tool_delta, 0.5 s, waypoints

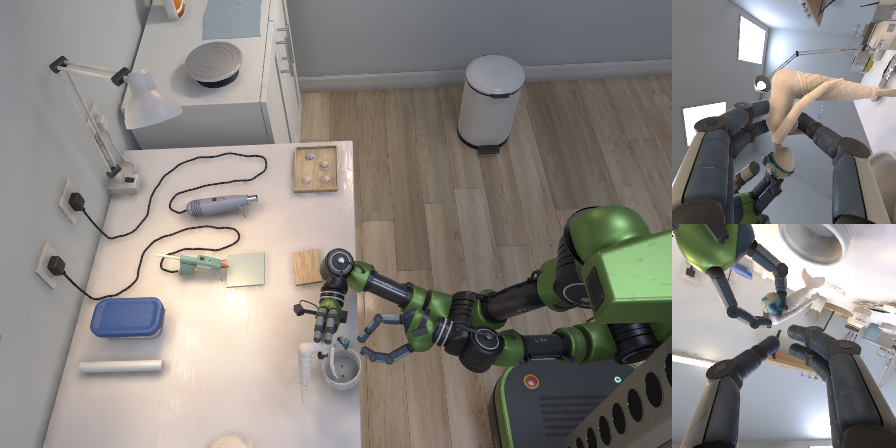R -3 1137 476, -97 20 -17, 25 48 -84, 9, tips 0 -14 145, 12 12 146, -12 12 146. L -99 1158 483, -9 -50 -86, -12 87 -49, 24, tips 0 20 145, 12 -22 146, -12 -21 146. Camera 2061, -5 82 57, 100 6 0

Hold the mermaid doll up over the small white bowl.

R500500514499500500499t500500500i500500501m500500501 L500501500500500500485t500479491i500519493m500519492
